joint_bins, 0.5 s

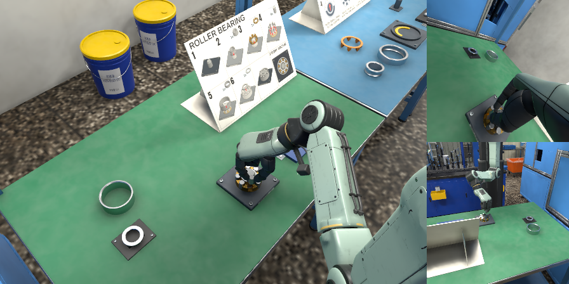R joints 38 -5 111 35 -91 -66, 439 -128 82, 0 0 -100, 84 54 0, 2, tips 20 41 148, 22 70 150, 8 54 76, -14 52 67. Torso joints 750. Camera 108 288 818, 50 -43 -76, -64 -77 1

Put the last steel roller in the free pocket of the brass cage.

128 117 129 130 150 113 0 128 128 128 128 128 128 128 128 128 128 128 128 128
